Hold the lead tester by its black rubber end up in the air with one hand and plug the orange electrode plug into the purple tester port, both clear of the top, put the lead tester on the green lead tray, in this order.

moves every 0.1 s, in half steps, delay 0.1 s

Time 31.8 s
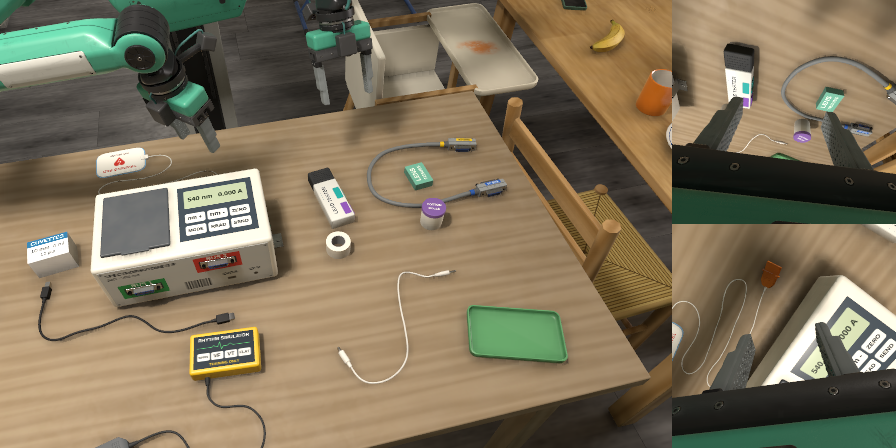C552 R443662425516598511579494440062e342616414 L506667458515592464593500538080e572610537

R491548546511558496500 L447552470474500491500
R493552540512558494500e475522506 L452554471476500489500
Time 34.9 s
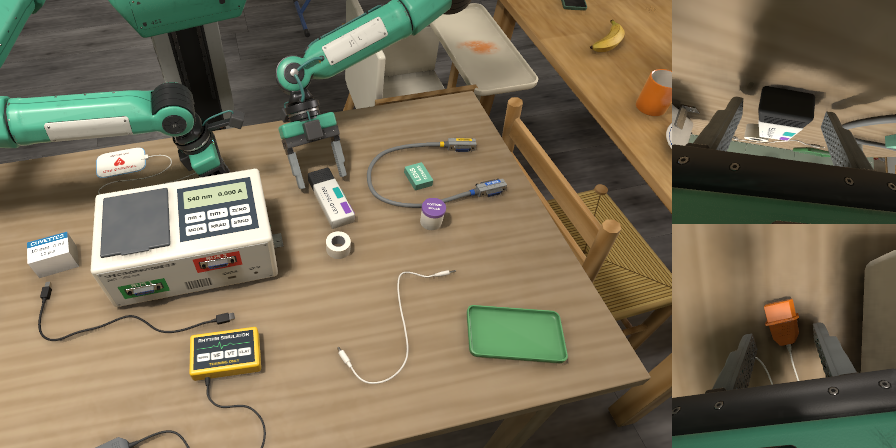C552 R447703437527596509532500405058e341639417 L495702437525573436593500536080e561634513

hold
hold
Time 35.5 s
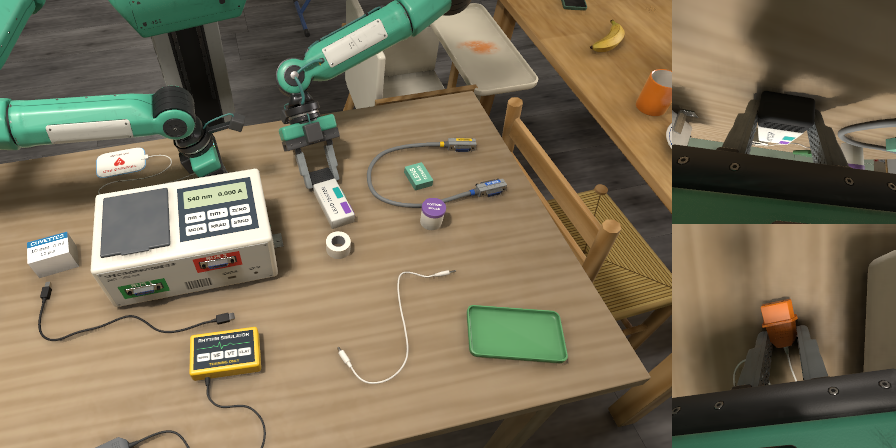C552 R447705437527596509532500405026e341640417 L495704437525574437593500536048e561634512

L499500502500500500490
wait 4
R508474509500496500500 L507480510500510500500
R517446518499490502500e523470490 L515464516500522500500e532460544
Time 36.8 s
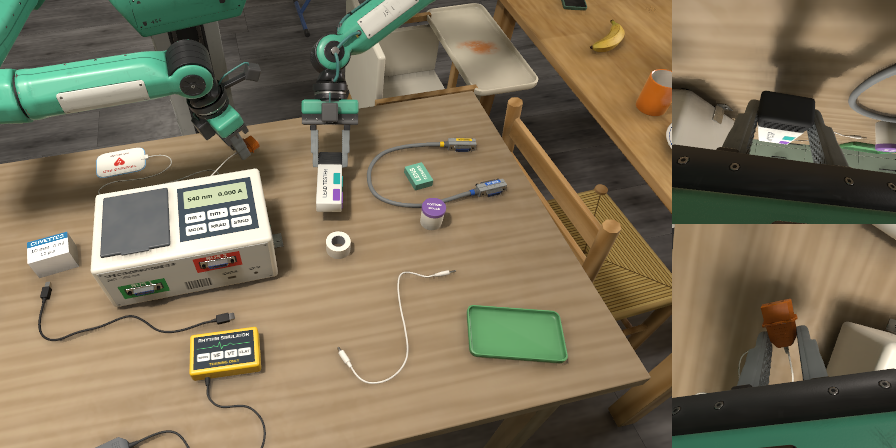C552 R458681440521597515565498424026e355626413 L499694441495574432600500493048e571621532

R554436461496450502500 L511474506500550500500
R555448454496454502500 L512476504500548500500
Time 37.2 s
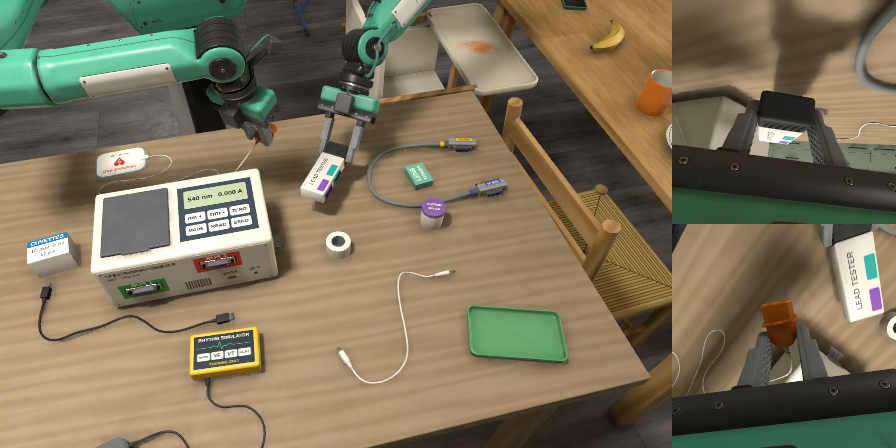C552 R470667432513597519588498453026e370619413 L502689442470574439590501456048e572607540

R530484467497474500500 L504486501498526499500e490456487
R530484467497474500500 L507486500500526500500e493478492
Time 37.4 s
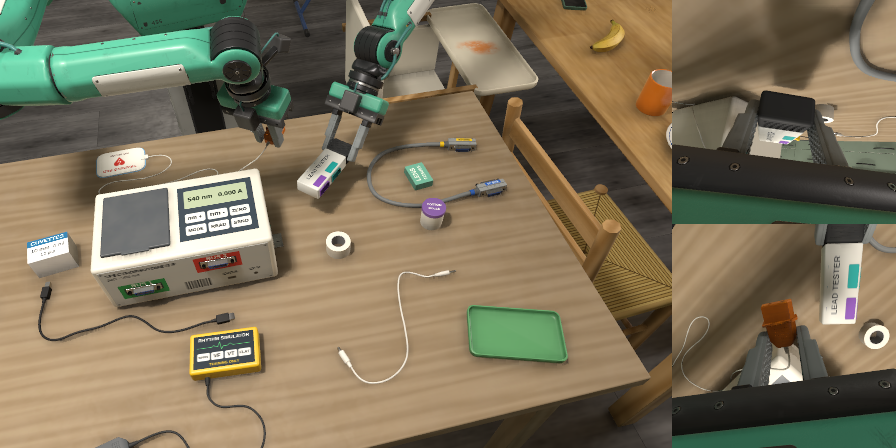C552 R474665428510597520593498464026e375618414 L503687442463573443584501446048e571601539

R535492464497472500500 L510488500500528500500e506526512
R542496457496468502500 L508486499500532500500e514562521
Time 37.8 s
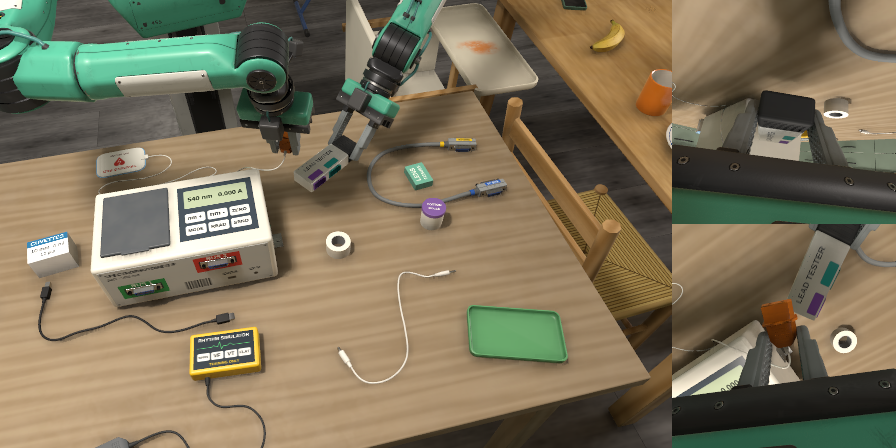C552 R483663419505598520599498485026e387616417 L506685441452574453570501429048e572604542

R559534449494454501500 L516484495497546500500
R559552462494452501500 L524482485499544502500
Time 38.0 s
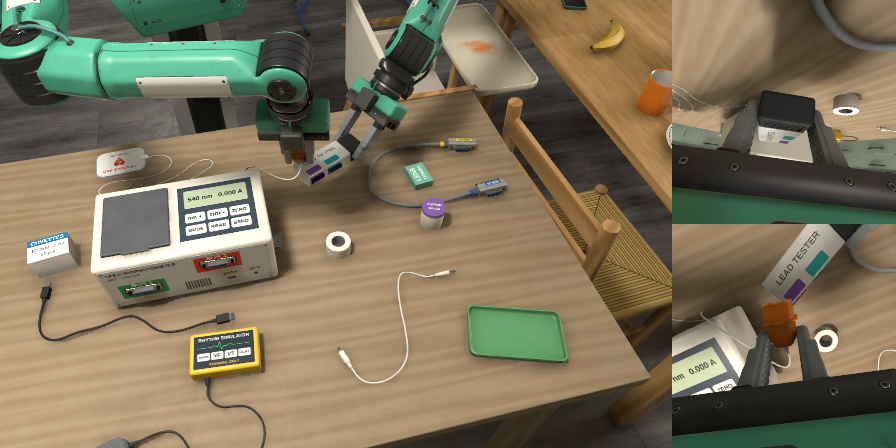C552 R489665413501598520600499501026e396615420 L508684441444573461558500419048e573610543

R550562480494454501500 L528482479499534502500
R535560496494466501500 L526486475500518500500
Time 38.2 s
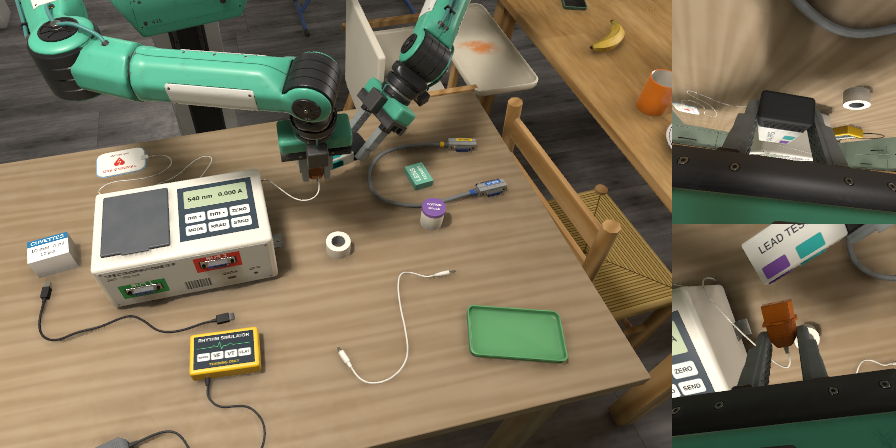C552 R496670409497598518598499519026e407617425 L511682439438573471543501410048e573613540

R521544506496480499500 L521492476e494498475
R505522506498490499500 L508494486498500499500
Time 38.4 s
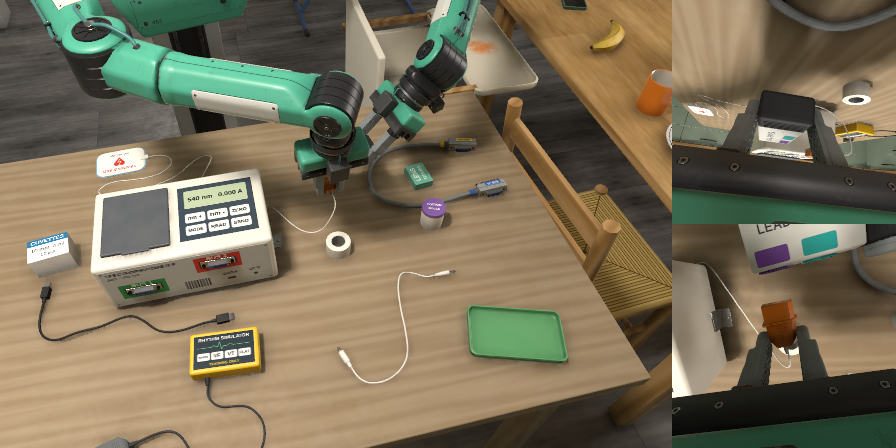C552 R500677408494598516595500533026e414620429 L514681436436572476536501407048e572614537

R498504503
hold
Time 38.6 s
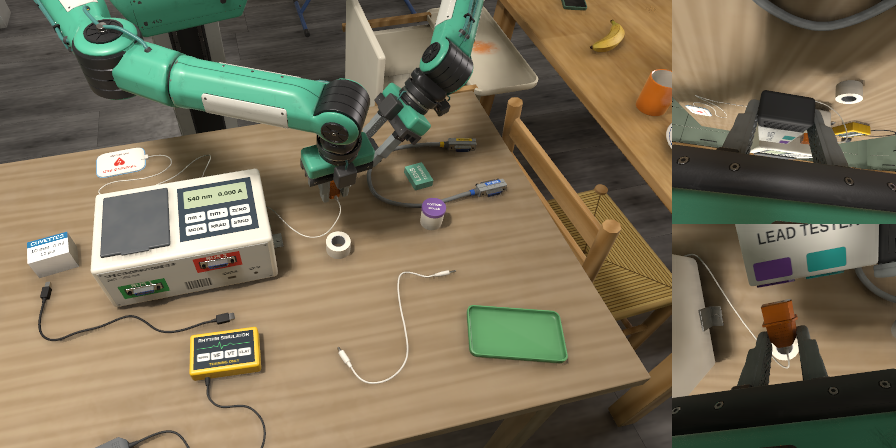C552 R502680408494599516593500537026e416621430 L515681435436573476536501407048e572613536

hold
hold
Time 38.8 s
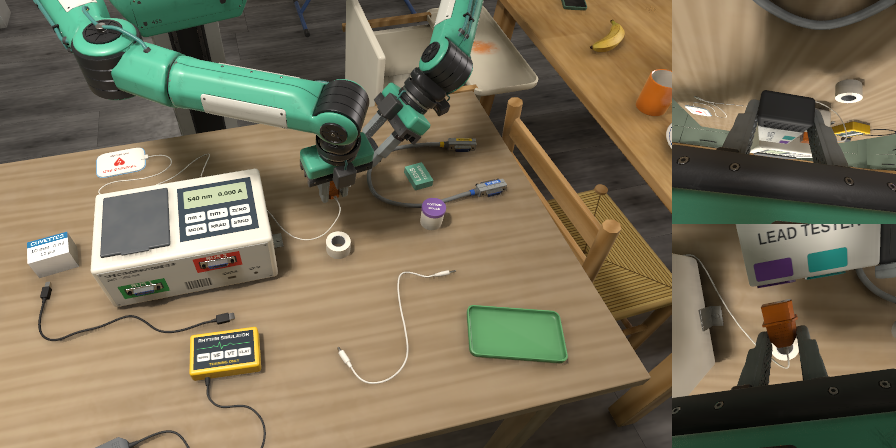C552 R502680408494599516593500537026e416621430 L515680435436573475536500407048e572613536

hold
R494498501
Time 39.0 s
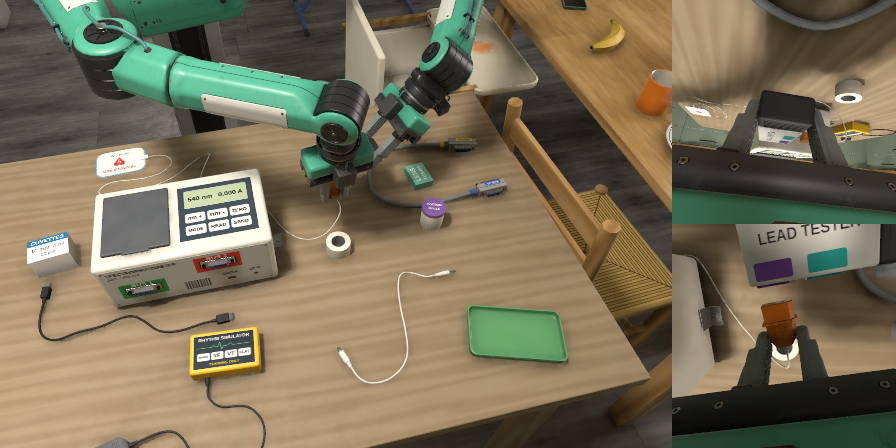C552 R502680408494599516593500537026e416621430 L516681435436573475536500407048e572613536

hold
hold
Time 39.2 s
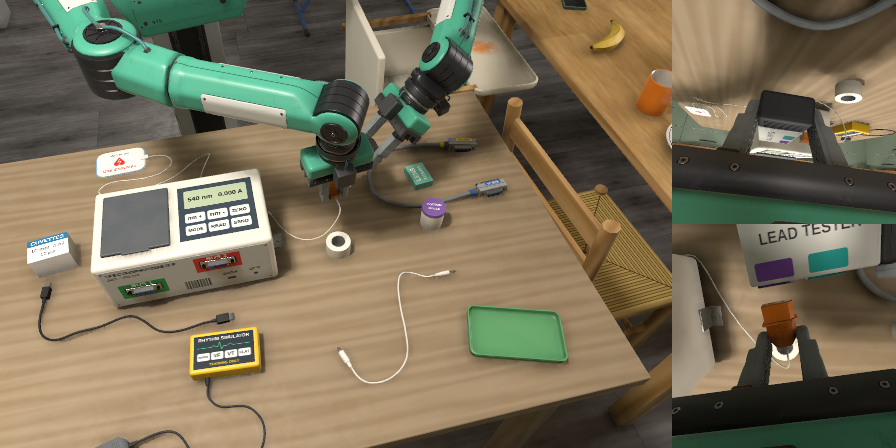C552 R501680408494599516593500537026e416621430 L516681435436573475536500407048e572613536

hold
R496498512494504498500
R496498522491506496500
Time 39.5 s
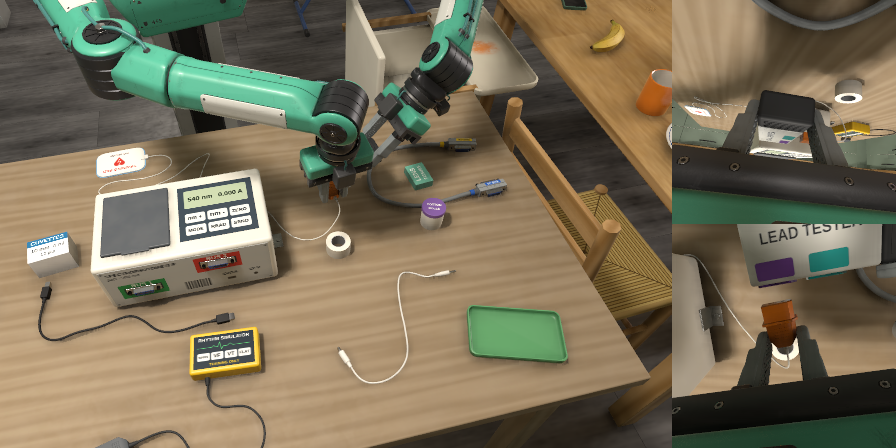C552 R501680408494599516593500537026e416622430 L515681435436573475536500407048e572613536

R493496520494504495500
R493496512
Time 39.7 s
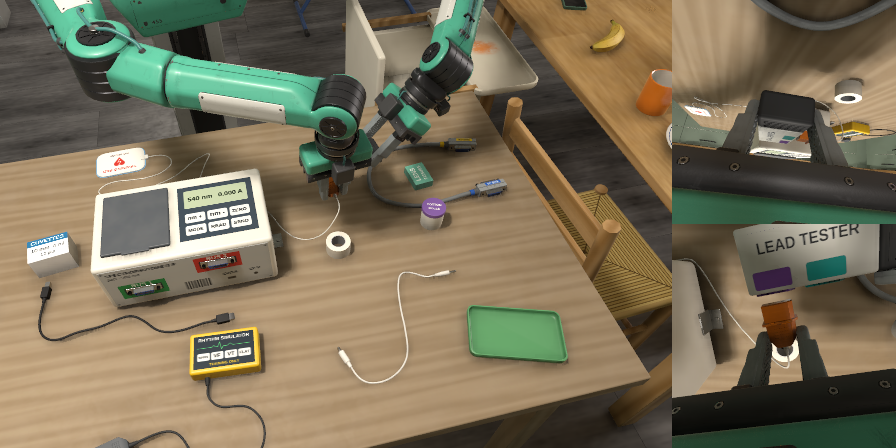C552 R501680410496599512594500535026e413621428 L516681435436573475536500407048e572613536

R494498511
R493498512 L497498500
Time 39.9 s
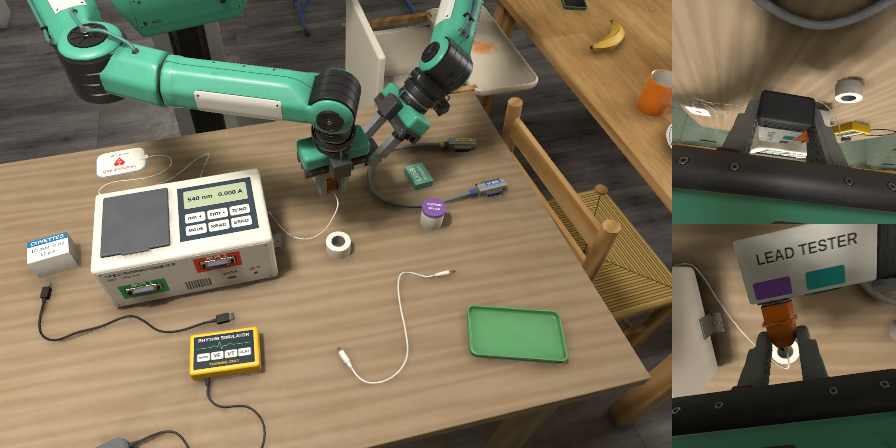C552 R501680412497599511594499534026e411621427 L515680435436573475536500407048e572613536

R493498512
R492498511502502501500
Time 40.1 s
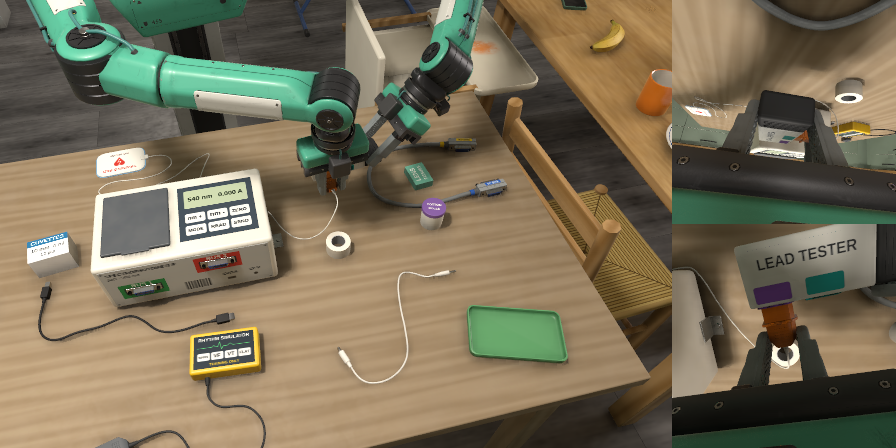C552 R501680413497599511594499534026e410621427 L515681435436573476536500407048e572614536

R493498510
hold
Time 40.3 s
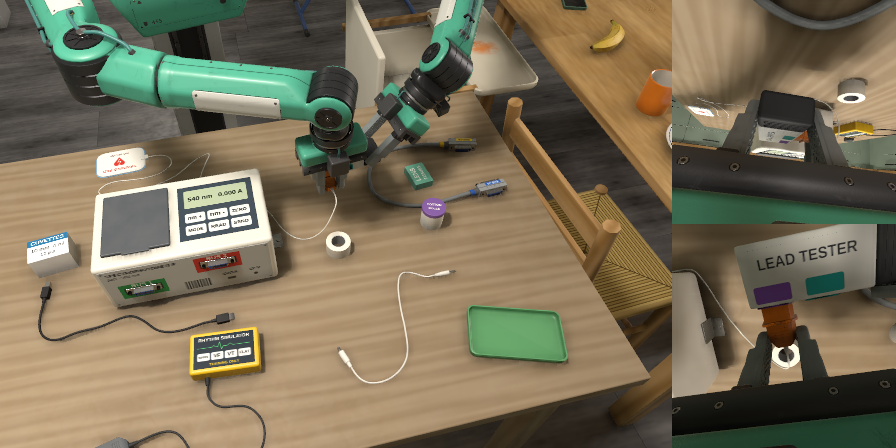C552 R500680413497599511594499533026e410621426 L515681435435572477534501406048e572614536

hold
R497498508503500500500
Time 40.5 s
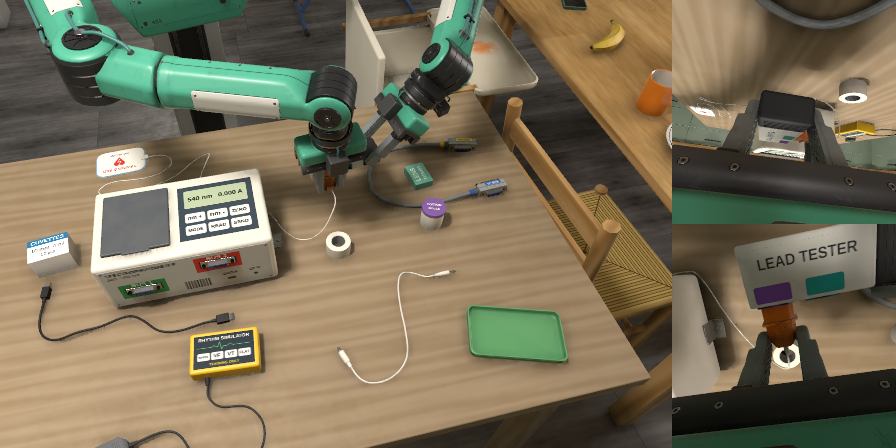C552 R500680413497599511594499533026e409621426 L515681435435572477534501406048e572614535

hold
hold
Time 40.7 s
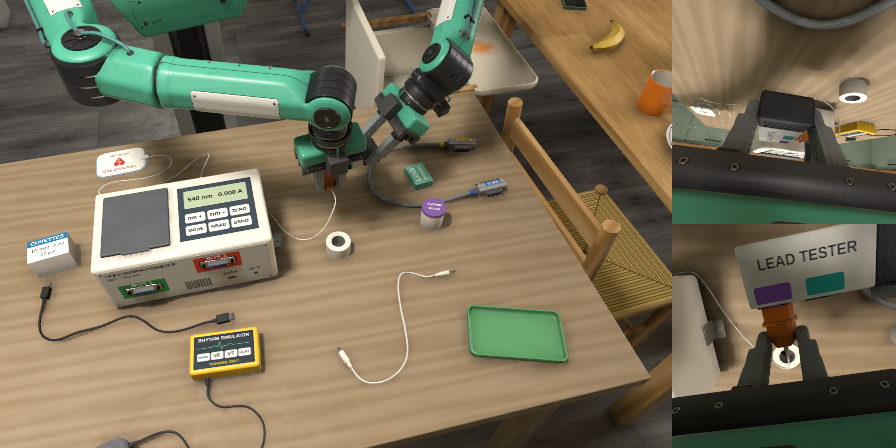C552 R500680414498599512594498533026e409621426 L515681435435572477534501406048e572614535

hold
R496498509
R495498514
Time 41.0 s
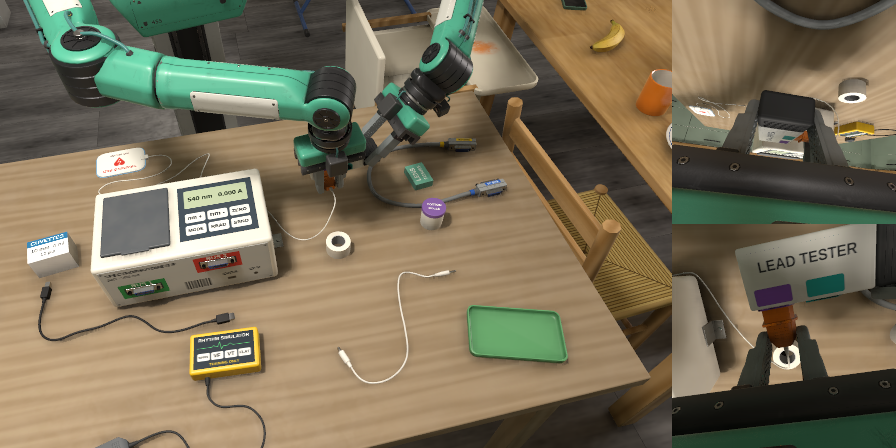C552 R500680414498599512594498533026e409622426 L515681435435572477534501406048e572614535

R494498515
R494498515503500500500 L501496496
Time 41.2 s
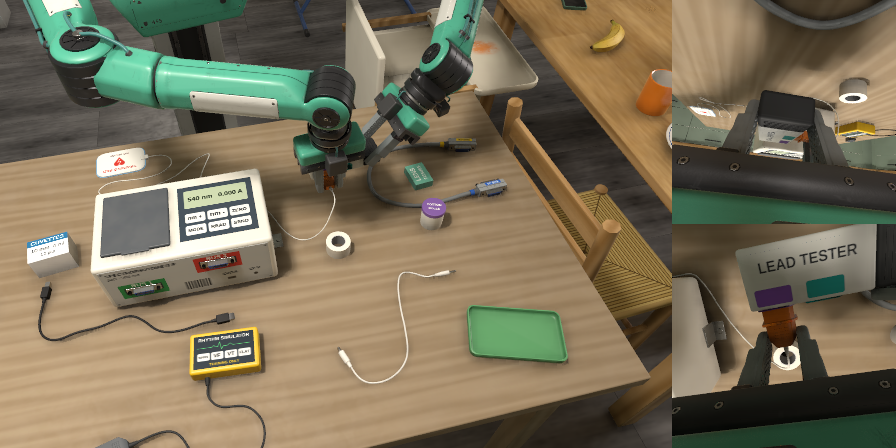C552 R499680414498599511595498533026e409622425 L515681435435572477534501406048e572614535

R494498515503502500500
R492500517
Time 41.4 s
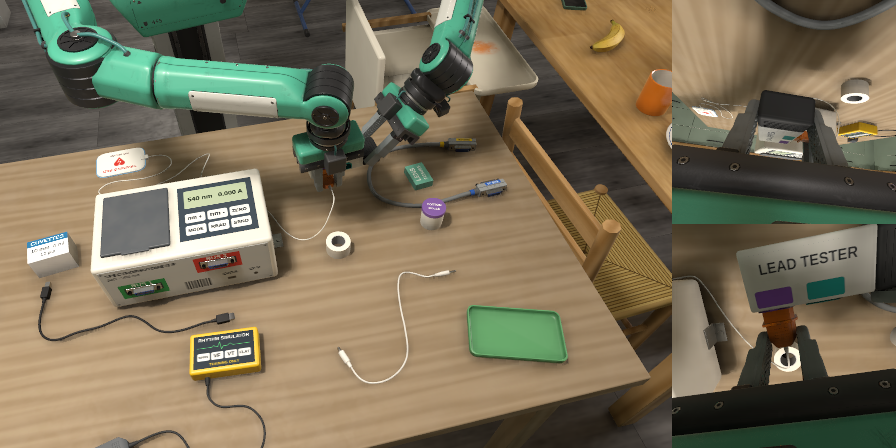C552 R499680415498599511595498533026e408622425 L515681436435572478533501405048e571614535

R491498516503502502500
R492498517503502502500
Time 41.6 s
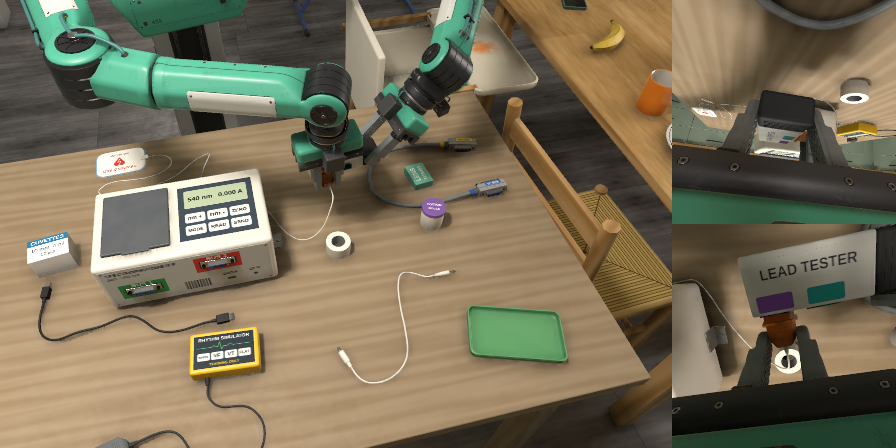C552 R499680416498599512595498532026e407622425 L515681436435573478533501406048e571614535

R494498518
R493500520504502501500
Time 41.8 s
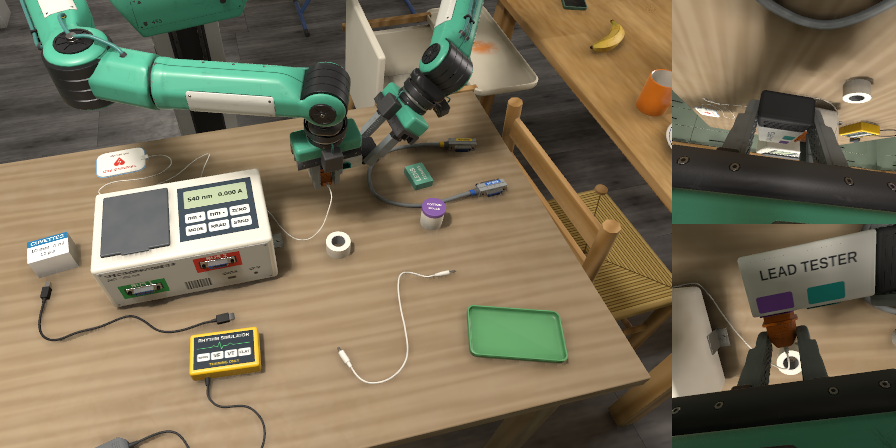C552 R498680416498599512595498530026e407622424 L515681436434572479532501405048e571614535

R492500521 L504496491498488499500
R493498522506502502500
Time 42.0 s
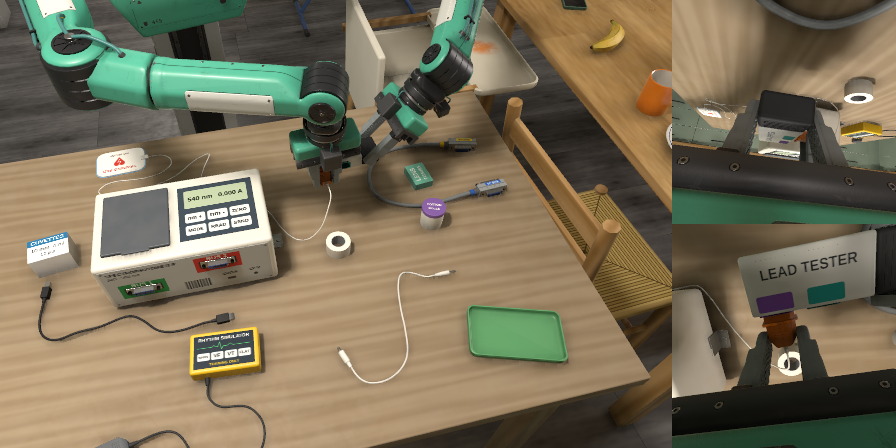C552 R498680417499599512596498529026e406622424 L514681436434572480530501405048e571614535

R493498522 L505494486
R492498524504502501500
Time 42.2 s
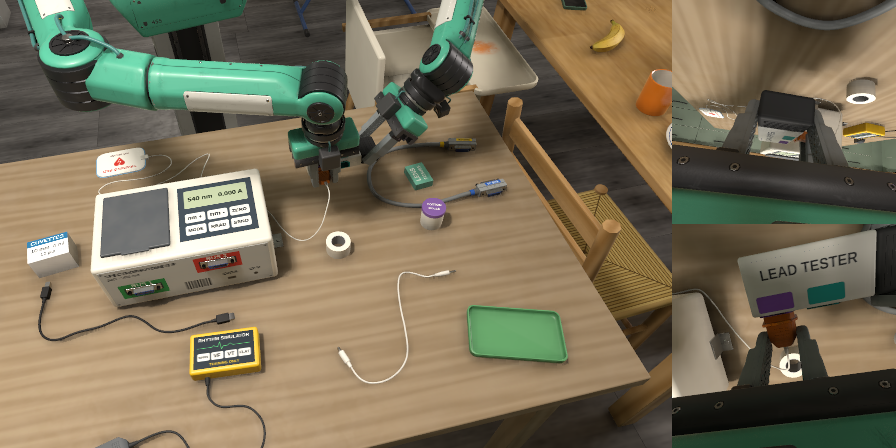C552 R497680418498599512596498528026e405622424 L514681437434572481529502404048e571614535

hold
hold
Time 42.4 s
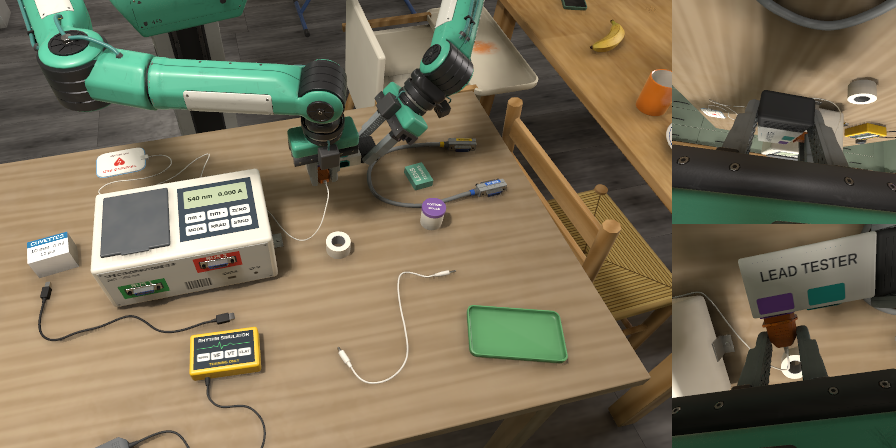C552 R497680418498599512596498526026e405622423 L514681437434573482528502404048e571614535

hold
R497500520506500502500
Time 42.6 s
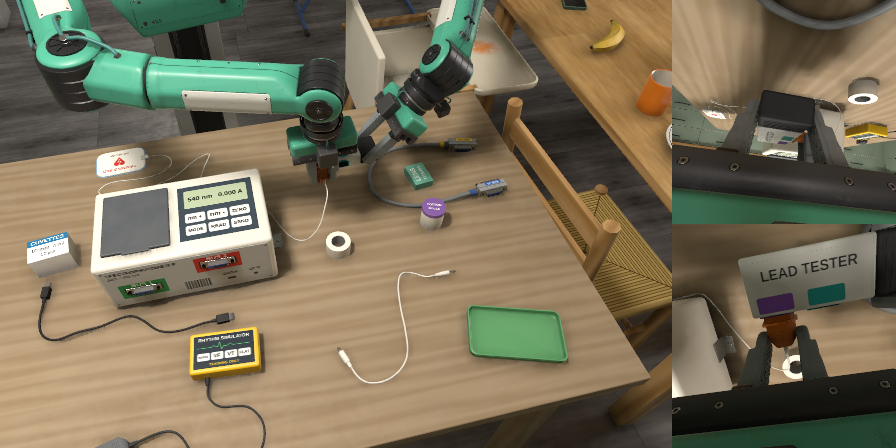C552 R497680418499599512597498526026e405622423 L514681437434573482528502404048e571614534

R495502524508504503500
hold
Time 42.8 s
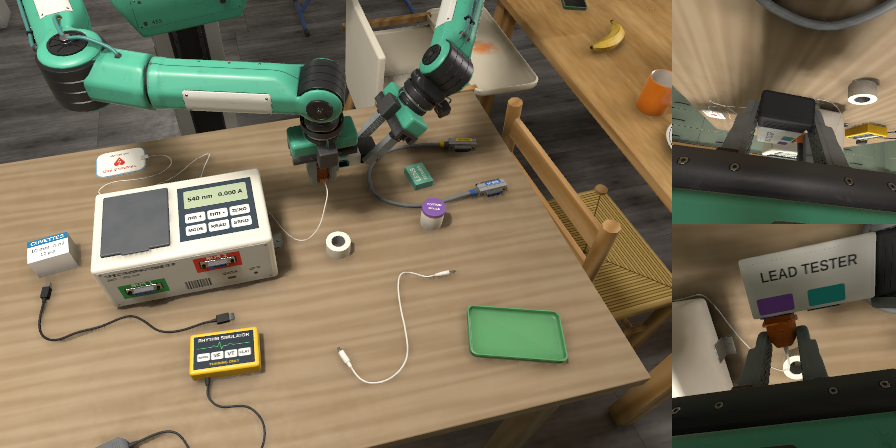C552 R497680419498599512597499525026e405622423 L514681437434573482528502404048e571614534

L505494484
R496500515
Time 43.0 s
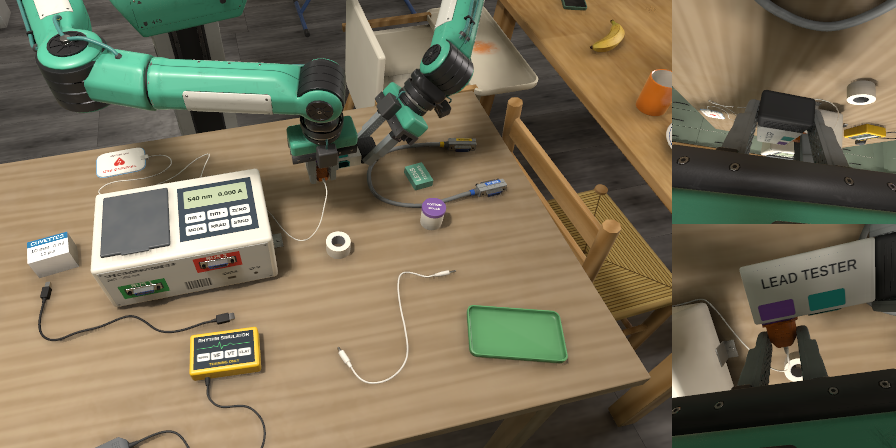C552 R496680419498599513597499524026e405622423 L514681436434573482529502404048e571614534

hold
R498500513
R502500504503496500500
R506498495500494500500
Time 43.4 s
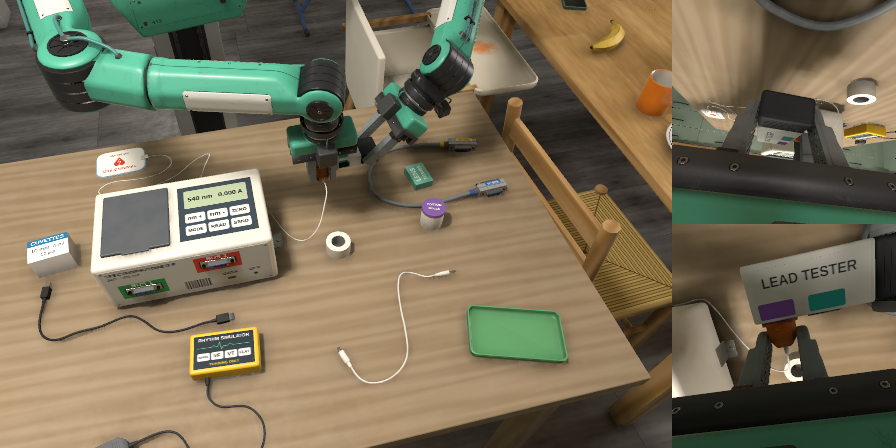C552 R496680419498599513597499524026e405622423 L514681436434573481529502404048e571614534

R510498490500494500500
R510500490500494500500
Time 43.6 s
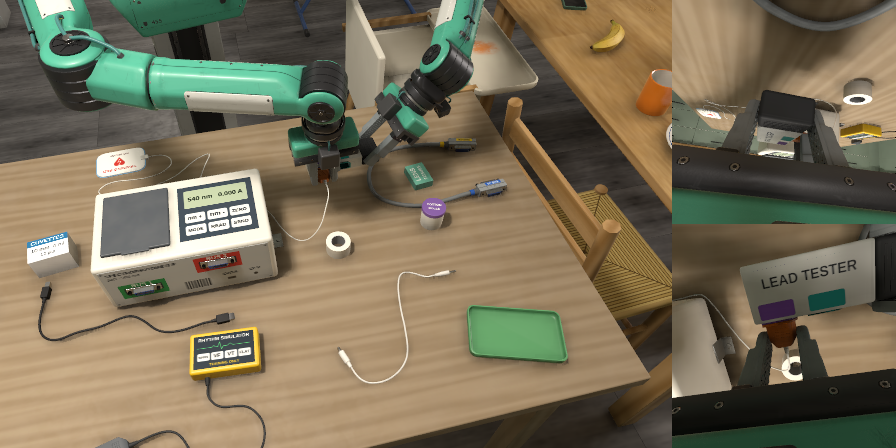C552 R497680418497599513596499527026e406622424 L515681436435573479532501405048e571614535

R506500492498496499500
R502498494
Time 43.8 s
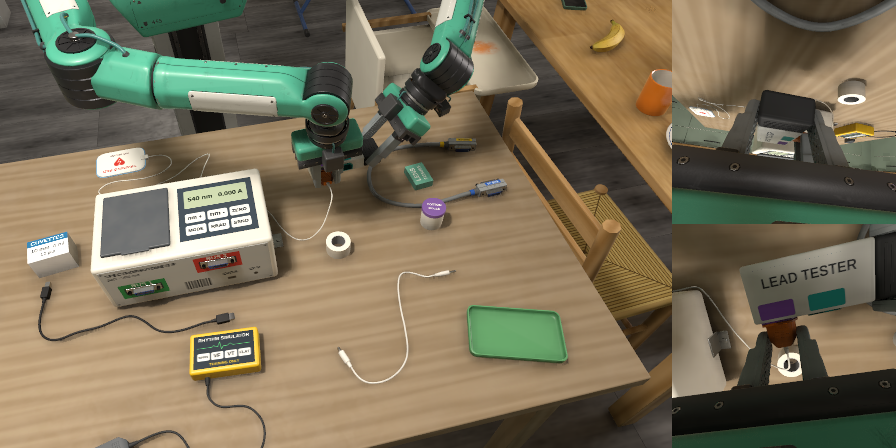C552 R499680417497599513595499530026e408622425 L516681435436573477535501406048e572614535

R501498496
R500498500500502500500
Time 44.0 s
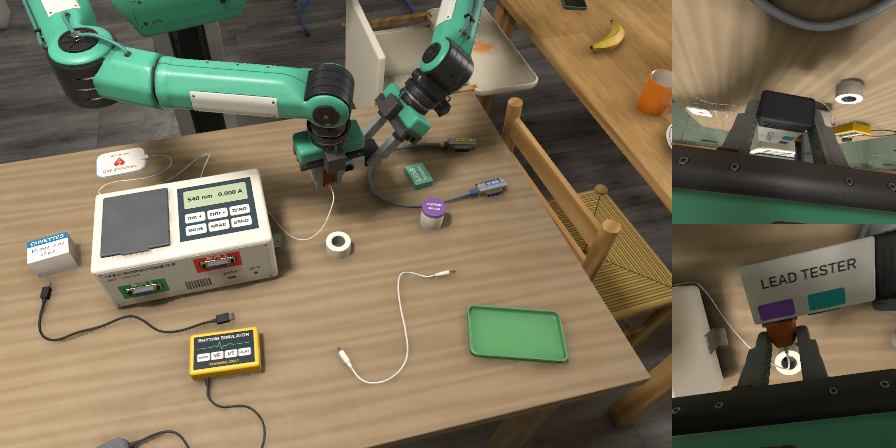C552 R499680416497599512595499531026e408622425 L516681435436573476536500407048e572614536

hold
hold
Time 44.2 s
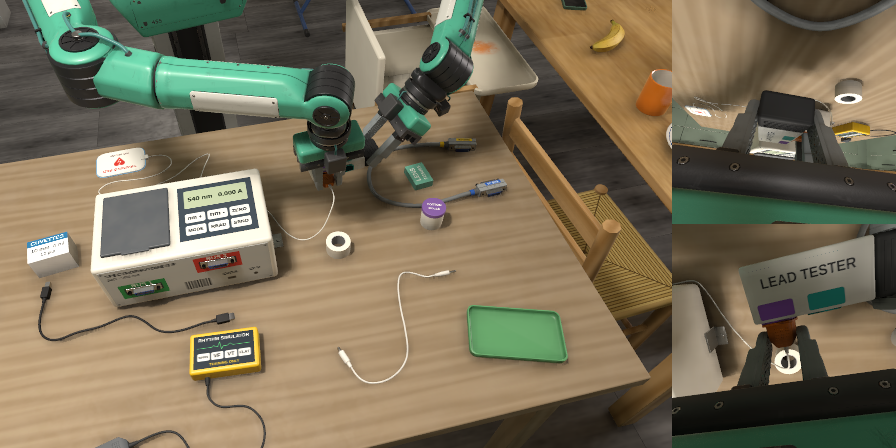C552 R499680416497599512595499531026e408622425 L516681435436573476536500407048e572614536

R500498497
R499498494498500499500
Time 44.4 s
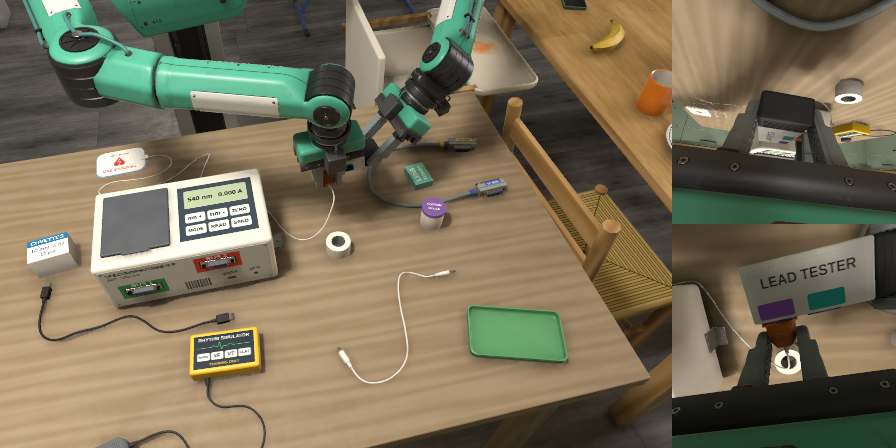C552 R499680416497599512595499531026e408622425 L516681435436573476536500407048e572614536

R498498496
hold
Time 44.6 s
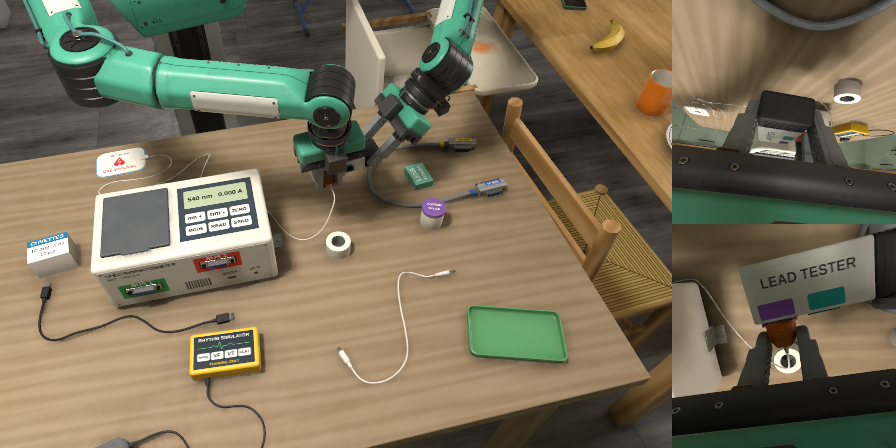C552 R499680415497599512595499532026e409622426 L516681434436573475537500407048e572614536

hold
R496498502500502500500
R494496505500504500524
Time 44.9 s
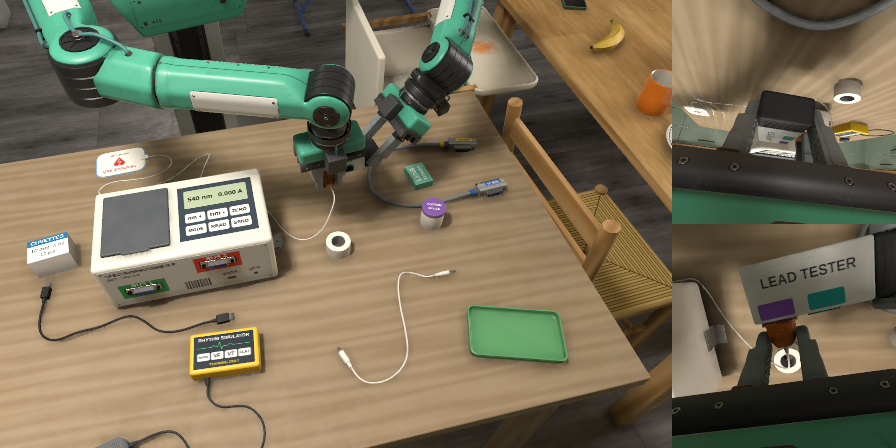C552 R499680415497599512595499532026e409622425 L516681434436573475537500407048e572614536

hold
hold
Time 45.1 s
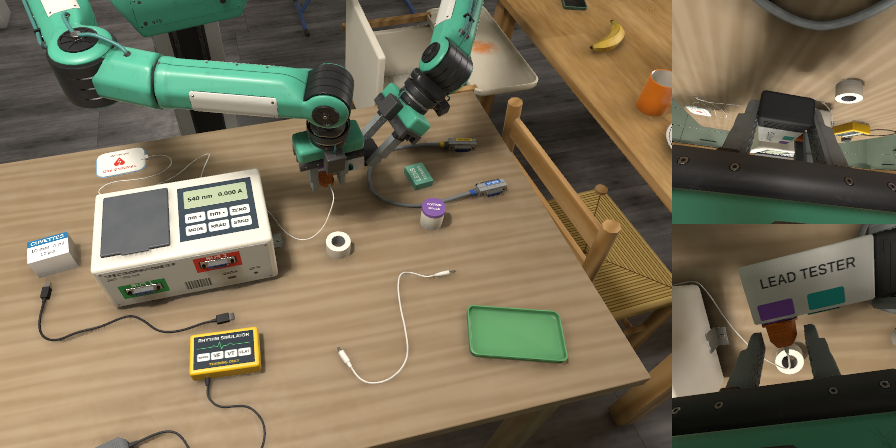C552 R499680416497599512595499531049e408622425 L515681435436573476536500407048e572614536

hold
R496494502
R494472501
